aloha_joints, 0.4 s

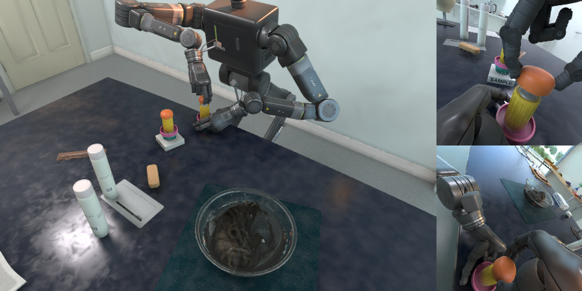R joints 112 22 -99 128 65 -56 59, 342 64 132, 0 0 -100, 51 86 0, 38, tips 15 20 124, 23 73 125, 6 73 125, -10 43 56, -22 42 51. L joints -1 43 -26 138 30 -41 66, 347 66 20, 2 -79 -61, -100 0 -3, 87, tips 15 4 124, 24 -97 126, 6 -97 125, -10 -40 66, -21 -39 59. Torso joints 186. Base. Camera 1103 758 765, -59 -48 -65, -64 77 1
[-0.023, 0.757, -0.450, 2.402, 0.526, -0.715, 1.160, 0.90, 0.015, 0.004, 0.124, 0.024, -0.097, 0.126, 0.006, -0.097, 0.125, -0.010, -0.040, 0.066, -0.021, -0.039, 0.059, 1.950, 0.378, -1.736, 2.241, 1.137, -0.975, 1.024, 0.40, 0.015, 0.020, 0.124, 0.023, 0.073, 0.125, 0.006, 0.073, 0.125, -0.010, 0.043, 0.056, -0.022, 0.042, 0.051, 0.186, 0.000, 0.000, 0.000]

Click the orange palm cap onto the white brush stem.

[-0.023, 0.757, -0.450, 2.401, 0.526, -0.715, 1.160, 0.90, 0.015, 0.004, 0.124, 0.024, -0.098, 0.125, 0.006, -0.097, 0.125, -0.010, -0.040, 0.066, -0.021, -0.040, 0.059, 1.934, 0.376, -1.745, 2.245, 1.106, -0.974, 1.036, 0.24, 0.017, 0.048, 0.116, 0.022, 0.059, 0.122, 0.006, 0.060, 0.120, -0.010, 0.043, 0.056, -0.021, 0.041, 0.052, 0.186, 0.000, 0.000, 0.000]
